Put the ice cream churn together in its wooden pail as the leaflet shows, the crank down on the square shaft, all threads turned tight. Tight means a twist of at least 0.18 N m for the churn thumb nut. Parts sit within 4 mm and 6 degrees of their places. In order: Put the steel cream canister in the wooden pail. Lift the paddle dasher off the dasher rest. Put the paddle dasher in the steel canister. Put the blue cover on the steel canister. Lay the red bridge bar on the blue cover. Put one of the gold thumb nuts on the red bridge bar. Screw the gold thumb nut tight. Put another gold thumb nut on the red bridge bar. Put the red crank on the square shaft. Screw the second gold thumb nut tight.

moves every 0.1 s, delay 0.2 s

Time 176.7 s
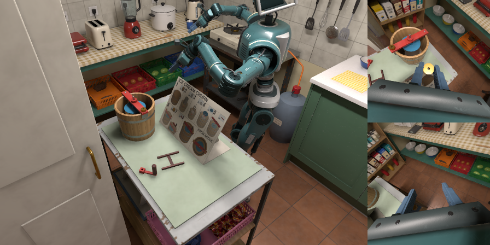C540 R512662681425565517522501598065e606645722 L483664549432572516523500597025e546638472

B500499519
B500499525
B501498530
B501497536
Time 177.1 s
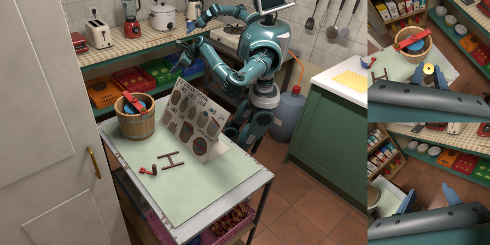C540 R509662677425565514518501598065e600645722 L484664544431572513519500598025e551638470

B501497541
B500497545
B501497550
B501497555
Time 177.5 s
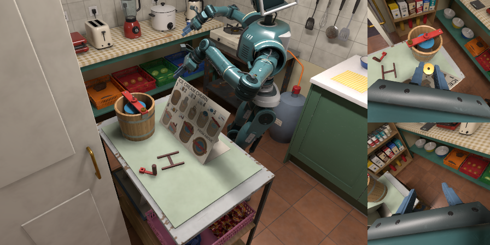C540 R500662666424565505508501600065e586645721 L489664531430572505508500600025e564638464

B501497559
B501496563
B501496567
B501496570
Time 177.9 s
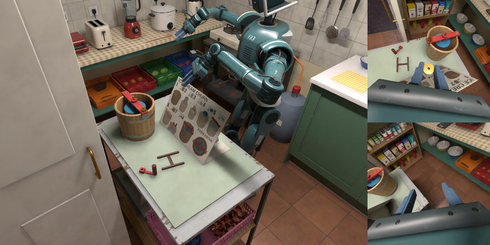C540 R488662646424565493491501600065e564645715 L500664512430572494491500600025e585638458

B501495572
B501495575
B501495578
B502495581
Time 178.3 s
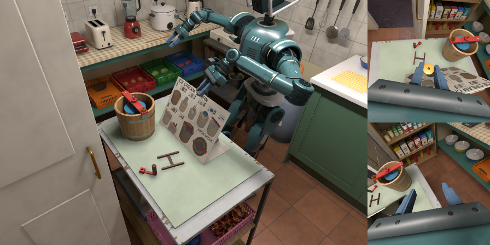C540 R477662616428565475467500595065e531645698 L522664488434572477468500595025e620638457

B502495582
B501495583
B501495584
B502495584
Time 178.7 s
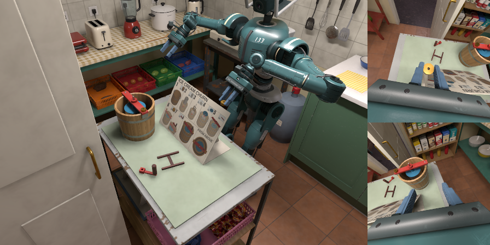C540 R474662587435565460448501585065e512645682 L545664472440572464448500585025e644638461

B502495584
B501494584
B501494584
B501495583
